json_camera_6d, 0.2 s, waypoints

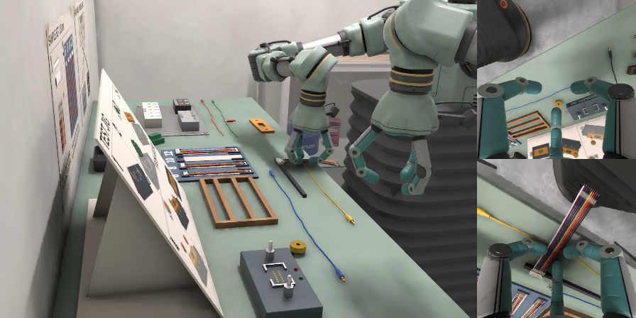R 159 7 1260, -8 92 39, 21 40 -89, 26, tips 0 -24 133, 16 11 131, -16 11 132. L 242 40 800, -4 94 35, 27 34 -90, 49, tips 0 32 133, 28 -16 133, -28 -17 134. Base. Camera 446, 3 -94 -35
{"right": {"position": [0.159, 0.007, 1.260], "rotation": [0.975, -0.006, 0.221, 0.206, 0.396, -0.895], "gripper": 0.026, "thumb": [0.000, -0.024, 0.133], "index": [0.016, 0.011, 0.131], "middle": [-0.016, 0.011, 0.132]}, "left": {"position": [0.242, 0.040, 0.800], "rotation": [0.962, -0.062, 0.265, 0.270, 0.344, -0.899], "gripper": 0.049, "thumb": [0.000, 0.032, 0.133], "index": [0.028, -0.016, 0.133], "middle": [-0.028, -0.017, 0.134]}, "base": [0.000, 0.000, 0.000]}

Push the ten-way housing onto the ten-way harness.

{"right": {"position": [0.157, 0.008, 1.259], "rotation": [0.975, -0.006, 0.222, 0.206, 0.396, -0.895], "gripper": 0.012, "thumb": [0.000, -0.019, 0.131], "index": [0.015, 0.009, 0.131], "middle": [-0.015, 0.008, 0.131]}, "left": {"position": [0.242, 0.040, 0.800], "rotation": [0.962, -0.061, 0.265, 0.270, 0.343, -0.900], "gripper": 0.049, "thumb": [0.000, 0.032, 0.133], "index": [0.029, -0.016, 0.133], "middle": [-0.028, -0.017, 0.134]}, "base": [0.000, 0.000, 0.000]}
